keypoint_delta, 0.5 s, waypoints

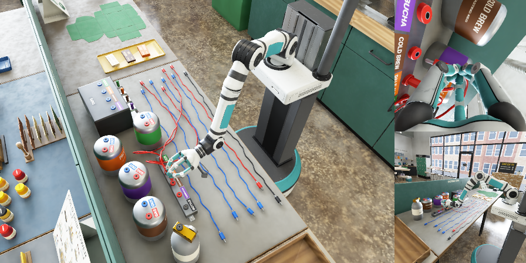R -123 1157 701, -79 21 -57, -43 -86 27, 7, tips 0 -10 145, 5 -1 142, 8 9 145, -9 8 145, -14 -4 141. Base. Camera 1285, 0 78 63, 100 0 0

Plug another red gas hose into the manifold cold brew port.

R501524499501503499498495501t500519487i481506485m483479480r518480480l516505489 B500500500
